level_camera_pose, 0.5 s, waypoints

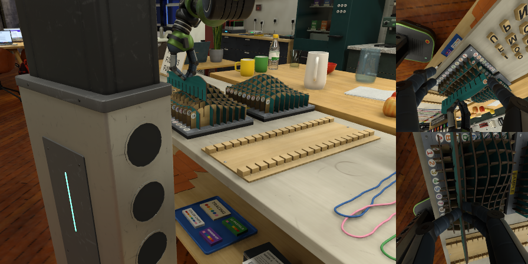R -42 210 1070, 14 98 10, 85 -17 49, 0, tips 0 -8 144, 12 7 146, -12 6 146. L -250 172 1137, 43 90 3, 35 -20 91, 94, tips 0 56 146, 12 -55 147, -12 -55 146. Base. Camera 381, 0 36 93, 100 1 0
R489553518514598510585483549000t500500500i500500500m500500500 L437543534543590503535480591094t500500500i500500500m500500500 B500500500

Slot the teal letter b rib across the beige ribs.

R489558518515598510585482550000t500524486i500480489m500479488 L437543534543590503535480591095
